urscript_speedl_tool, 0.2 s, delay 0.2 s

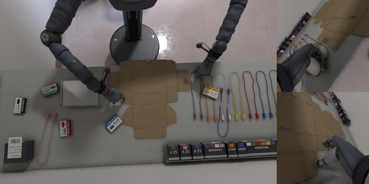R -123 961 113, 0 100 0, 87 0 -49, 53, tips 16 2 127, 15 95 127, 6 45 64, -10 42 57, -22 41 52. L 400 980 269, -1 100 -2, 37 2 93, 0, tips 18 -39 107, 19 -52 109, 7 -44 64, -10 -42 58, -22 -41 52. Base. Camera 1778, 1 99 14, 100 -1 0

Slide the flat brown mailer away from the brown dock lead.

speedl(in_tool([0.000, -0.004, -0.040, 0.00, 0.00, 0.00]), a=5) # right
rq_move(123) # right
set_thumb([-0.002, 0.021, 0.002]) # right
set_index([0.000, -0.020, 0.004]) # right
set_middle([0.000, 0.000, -0.005]) # right
set_ring([0.000, 0.000, 0.000]) # right
set_little([0.000, 0.000, 0.000]) # right
speedl(in_tool([-0.015, 0.007, 0.000, 0.00, 0.00, 0.00]), a=5) # left
rq_move(255) # left
set_thumb([0.010, -0.044, -0.027]) # left
set_index([0.014, 0.041, -0.032]) # left
set_middle([0.000, 0.000, 0.005]) # left
set_ring([0.000, 0.001, 0.006]) # left
set_little([0.000, 0.000, 0.000]) # left
set_base([0.000, 0.000, 0.00])
